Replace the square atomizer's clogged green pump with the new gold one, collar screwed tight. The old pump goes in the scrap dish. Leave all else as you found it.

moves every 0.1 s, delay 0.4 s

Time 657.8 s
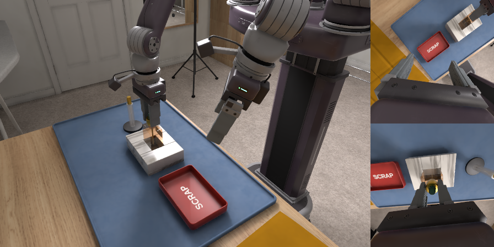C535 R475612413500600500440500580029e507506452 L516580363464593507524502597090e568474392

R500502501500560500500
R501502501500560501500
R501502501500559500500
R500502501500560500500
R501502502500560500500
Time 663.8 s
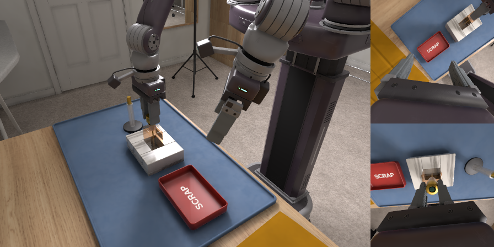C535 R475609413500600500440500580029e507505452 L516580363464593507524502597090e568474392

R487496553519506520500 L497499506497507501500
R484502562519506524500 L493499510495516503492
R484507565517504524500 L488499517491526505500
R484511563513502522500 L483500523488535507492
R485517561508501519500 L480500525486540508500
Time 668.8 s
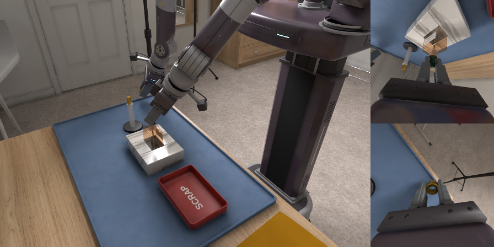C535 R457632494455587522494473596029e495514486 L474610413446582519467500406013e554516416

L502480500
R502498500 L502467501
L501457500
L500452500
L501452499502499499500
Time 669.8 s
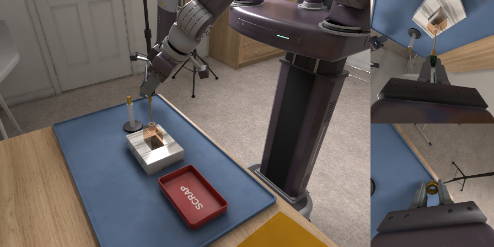C535 R457632494455587522494473596029e498514487 L474584413446582519470502405013e559497418

L522516471527461487500
L522518471527461487500
L522520472527461486500
L521522472527461486500
L521523471526461486500
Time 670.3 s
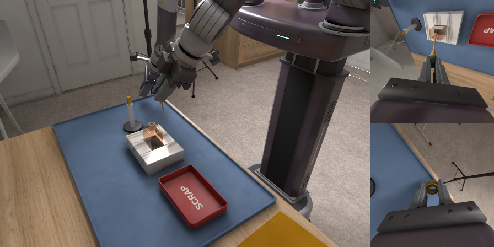C535 R457632494455587522494473596029e498514487 L483584399450583524532544416013e560491410

L521524472526461486500
L521526472527460486500
L521529471527461486500
L520531471527461486500
L520533471527461487500
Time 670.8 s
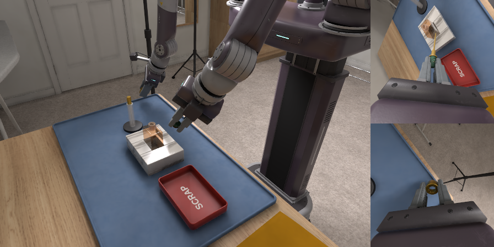C535 R457631494455587522494473596029e498514487 L495596384451582531583554489013e559497396

L519535472525463488500
L515540479518473491500
L509543488510485495500
L503537496503493498500
L500528500
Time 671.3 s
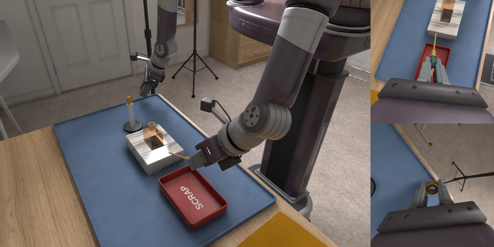C535 R457631494455587522494473596029e498514487 L505614367447577536570515570013e561511379

L500521501499500500500
L500515501
L501508501
hold
hold
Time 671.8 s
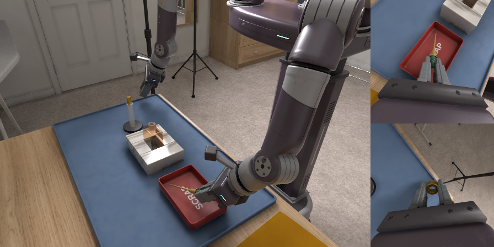C535 R457631494455587522494473596029e498514487 L509633363445575536554499584013e563531373

hold
L500500501499501499514
hold
L500500502499500499500
hold
L501497501
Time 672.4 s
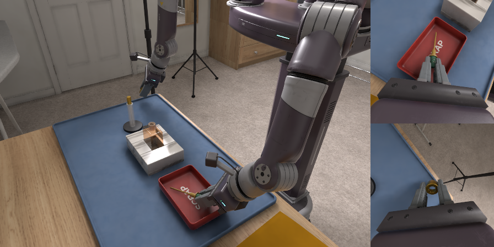C535 R457631494455587522494473596029e498514487 L509636363444575536554500584013e564536373

L502489499
L504479498
L505465498
L505454500499502500504
L497450511494512502500
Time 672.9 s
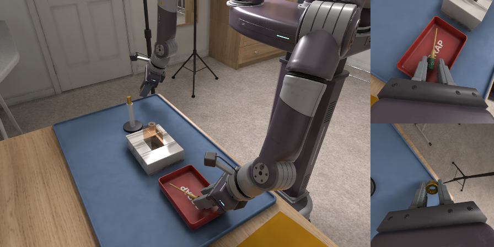C535 R457631494455587522494473596029e498514487 L509636363445575536554500584027e563535373

L488452525488524505507
L478458538482535507500
L472465546478541509506
L469470549477544512500
L469473549478545513505
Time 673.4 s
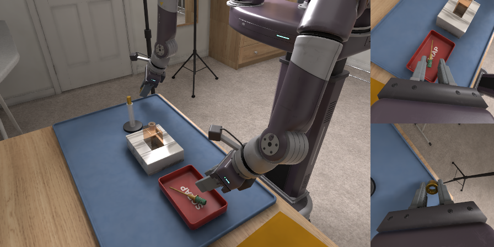C535 R457631494455587522494473596029e498514487 L510617363446576536560504580031e564516374

L469478548479544514500
L468481548479544515503
L468484549479545516500
L468487548480544516500
L467491548480544517500
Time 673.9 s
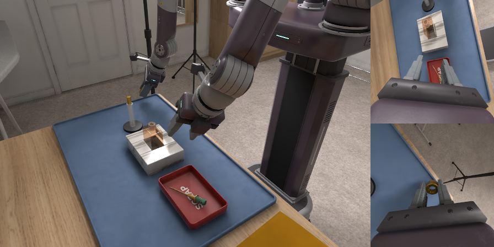C535 R457632494455587522494473596029e498514487 L496601384459583538591536520047e554499392

L466494549480543518500
L466499549481543518500
L466502549481543519500
L466506550480542520500
L465509550480540520500
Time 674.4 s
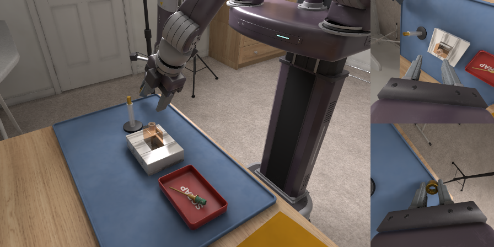C535 R457631494455587522494473596029e498514487 L476592413466588534550548428049e546496411

L471513542484533518500
L479516531488525514500
L488516517493514509500
L496515506
L500510500
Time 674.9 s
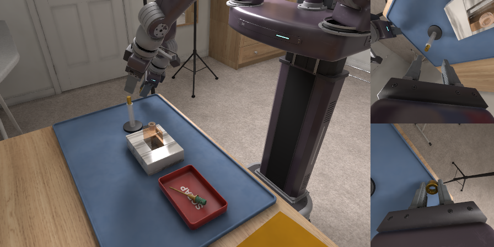C535 R457631494455587522494473596029e498514487 L457594440460587529467516407049e538507427

L502505499
hold
hold
hold
L501505500500500500495
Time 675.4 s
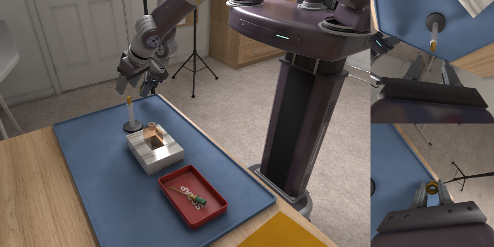C535 R457632494455587522494473596029e498514487 L451602449456585529445500417049e535517432

L501512500500500500485
L502519500
L502522500500500500496
L503519500
L502513500
L502506500
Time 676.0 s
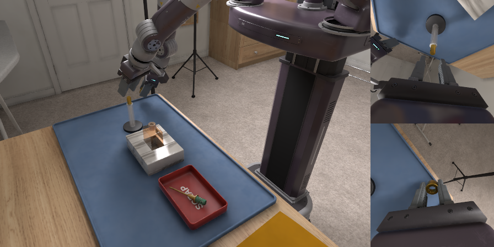C535 R457632494455587522494473596029e498514487 L451606449456585529445500416034e535520432

L502502500
hold
hold
L501499500500500500469
hold
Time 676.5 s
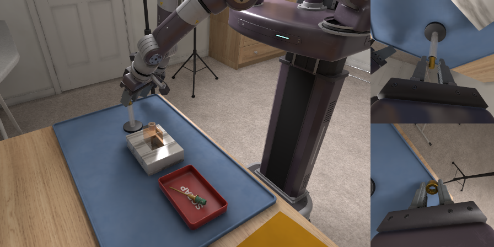C535 R457632494455587522494473596029e498514487 L451615449456585529445500416030e534527432

hold
hold
L501498500
L501491500
L501482500
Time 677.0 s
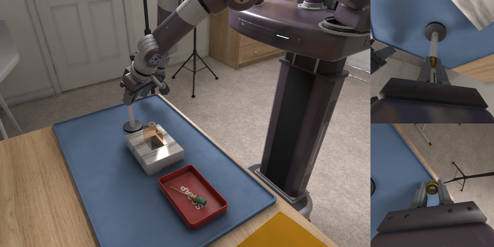C535 R457631494455587522494473596029e498514487 L451615449456585529445500416013e534527432

L502470500
L501460500
L502456499
L501454499
L504456496500500500500
L507459489500499500500
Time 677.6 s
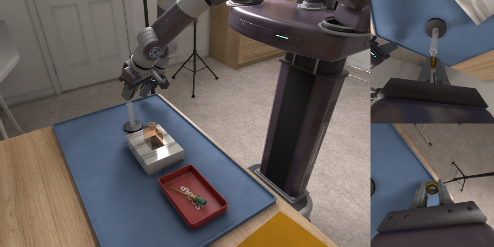C535 R457632494455587522494473596029e498514487 L451608450456585529445500416013e535521432

L516473476500496500500
L523487464500493500500
L527496458500491500500
L528499457500491499500
L528499457500492499500
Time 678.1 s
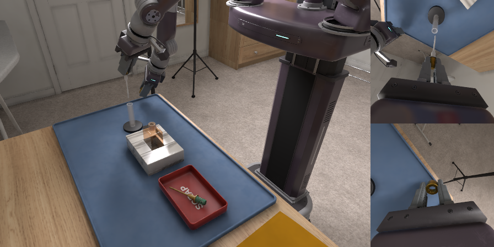C535 R457632494455587522494473596029e498514487 L452585447455585528446500416013e539503431

L527500458500492499500
L524502463500492499500
L520504470499493500500
L513507481
L506510492
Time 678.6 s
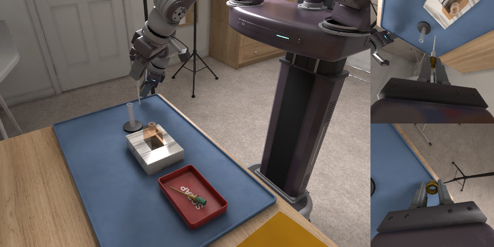C535 R457632494455587522494473596029e498514487 L464582428452585523458500409013e550494422

L502508499
L500504500
L501501500
hold
hold
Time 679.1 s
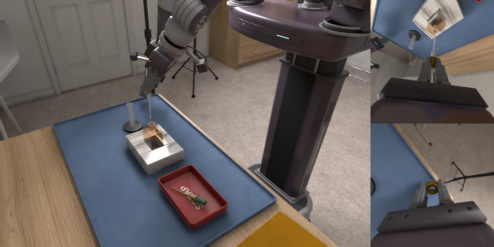C535 R457631494455587522494473596029e498514487 L474585413450585517467500405013e556493417

hold
L501508500
L501518500
L501526500
L502530501
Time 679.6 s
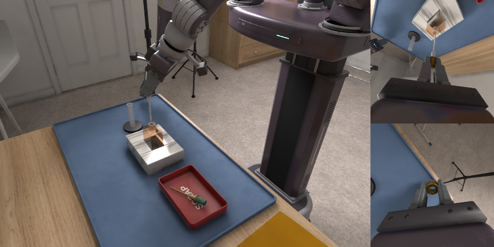C535 R457631494455587522494473596029e498514487 L474586413450585517467500405013e555494417

L503531501
L502528501
L502522500
L502516500
L502513500
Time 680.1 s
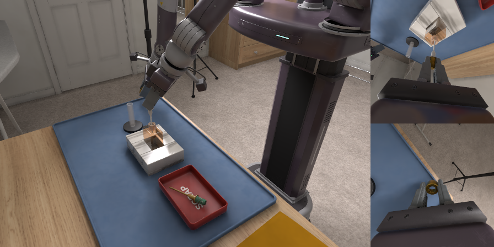C535 R457632494455587522494473596029e498514487 L474599413450585517467500406013e553502417

L502511500
L501506500
L501502500500500500527
hold
hold
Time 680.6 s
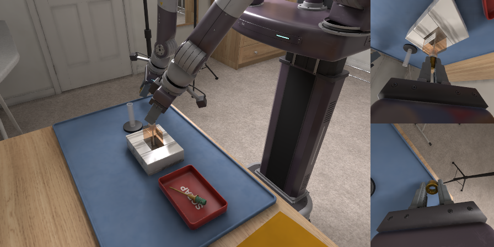C535 R457632494455587522494473596029e498514487 L474610413450585517467500405013e552512416

hold
R501498499 L502497500
R502492495502498500500 L506491499
R503485489505495501500 L511483496
R505477480509492501500 L520473492501499500503
